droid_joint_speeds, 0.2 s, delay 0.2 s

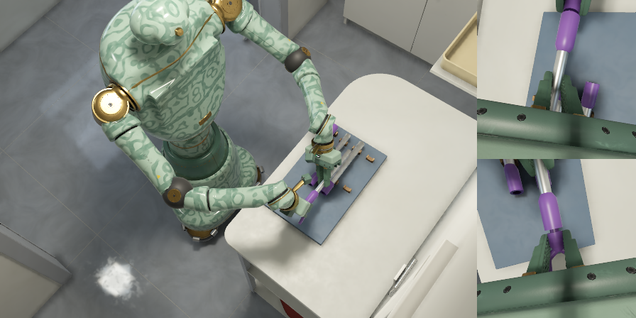R joints 69 12 -65 62 92 -83 151, 603 -22 934, 18 38 -91, 98 5 21, 20. L joints 51 21 -46 84 72 -82 151, 597 87 931, 40 -40 -82, -91 -5 -42, 15. Torso joints 369. Base. Camera 947 -492 2503, -35 26 -90, 74 67 -9

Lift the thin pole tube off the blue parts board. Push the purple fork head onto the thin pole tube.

[-0.01, -0.06, 0.00, -0.02, -0.04, 0.05, 0.01, 1.00, 0.00, -0.06, -0.01, -0.03, -0.02, 0.04, -0.03, 1.00, 0.000, 0.000, 0.000, 0.00]
